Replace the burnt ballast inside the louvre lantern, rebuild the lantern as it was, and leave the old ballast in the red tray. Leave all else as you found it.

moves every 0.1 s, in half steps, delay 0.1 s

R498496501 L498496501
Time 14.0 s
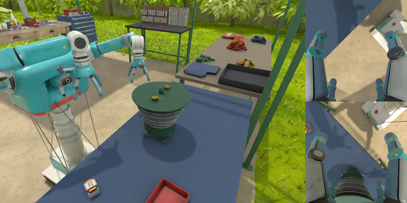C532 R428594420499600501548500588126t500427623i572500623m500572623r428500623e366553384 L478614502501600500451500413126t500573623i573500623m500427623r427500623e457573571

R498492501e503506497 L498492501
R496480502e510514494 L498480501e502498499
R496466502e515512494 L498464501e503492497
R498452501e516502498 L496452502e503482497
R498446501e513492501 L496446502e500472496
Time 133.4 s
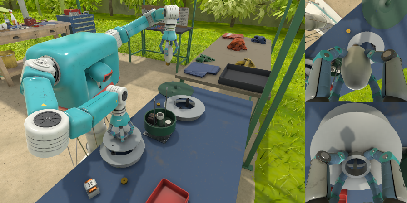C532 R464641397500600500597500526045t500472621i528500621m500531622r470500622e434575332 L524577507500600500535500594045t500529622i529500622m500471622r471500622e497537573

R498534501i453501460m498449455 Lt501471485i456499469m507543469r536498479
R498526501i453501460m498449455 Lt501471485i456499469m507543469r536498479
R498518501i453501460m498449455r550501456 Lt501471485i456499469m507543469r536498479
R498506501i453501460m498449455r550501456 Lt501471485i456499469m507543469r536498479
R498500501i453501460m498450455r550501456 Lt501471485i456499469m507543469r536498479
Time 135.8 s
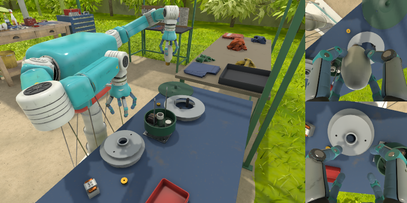C532 R469604403500600501589499545071t500458623i542500623m500542623r458500623e440555336 L523576507500600500535500594045t500529622i529500622m500471622r471500622e497537573

R559468575500462500500 Lt501471485i456499469m507543469r535498479
R562486580498462501500 Lt501471485i456499469m507543469r535498479
R563494582500462500500 Lt501471485i456499469m507543469r535498479
R563496582499462498500 Lt501471485i456499469m507543469r535498479
R559498577499468498500 Lt501471485i456499469m507543469r535498480
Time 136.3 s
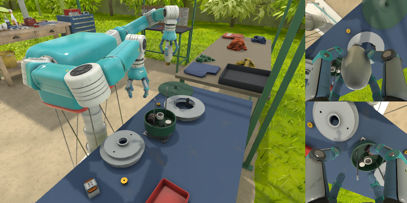C532 R485596423499600500567500574071t500458623i542500623m500542623r458500623e459553356 L524577507500600500535500594045t500529622i529500622m500471622r471500622e497537573

R555498572500474500500 Lt501471485i456499469m507543469r535498480
R545498559502484499500 Lt501471485i456499469m507543469r535498480
R532498546501492497500 Lt501471485i456499469m507543469r535498480
R516498524 Lt501471485i456499469m507543469r535498480
Lt501471485i456499469m507543469r535498480
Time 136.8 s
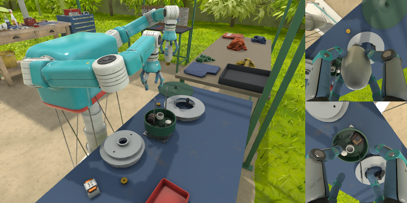C532 R499596441500600500550500586071t500458623i542500623m500542623r458500623e468553375 L524577507500600500535500594045t500529622i529500622m500471622r471500622e497537573

R498496501 Lt501471485i456499469m507543469r535498480
Lt501471485i456499469m507543469r535498480
Rt500499500i501500500r499500501 Lt501471485i456499469m507543469r535498480
Rt500495501i508500501m500505501r493500501 Lt501471485i456499469m507543469r535498480
Rt500485503i522500501m500515503r479500501 Lt501471485i456499469m507543469r535498480
Rt500478501i536500496m500524501r462500494 Lt501471485i456499469m507543469r535498480
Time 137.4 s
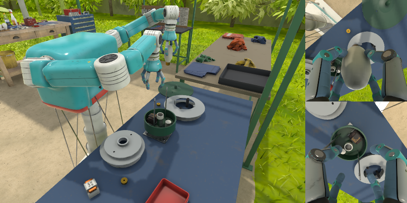C532 R499596442500600501550499586073t500456623i544500624m500543623r456500623e468553376 L524577507500600500535500594045t500529622i529500622m500471622r471500622e497537573

Rt500477499i539500489m500524499r457500487 Lt501471485i456499469m507543469r535498480
Rt500484498i528500488m500517498r473500490 Lt501471485i456499469m507543469r535498480
Rt500492498i514500492r486500491 Lt501471485i456499469m507543469r535498480
Ri511500492m500503499r491500493 Lt501471485i456499469m507543469r535498480
Lt501471485i456499469m507543469r535498480
